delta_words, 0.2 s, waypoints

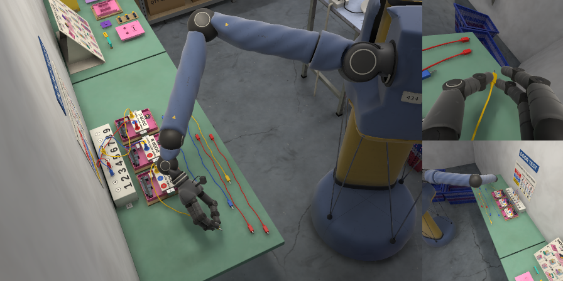R -90 1293 672, 60 52 -61, -38 -48 -79, 8, tips 0 -10 173, 15 26 178, -15 15 177. Base. Camera 1375, -6 78 63, 100 8 0

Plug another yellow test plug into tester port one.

R left 33 up 29 away 16 tipaway 2 ccw 7 tipleft 11 close 8t500513494i500500500m500482492 B500500500
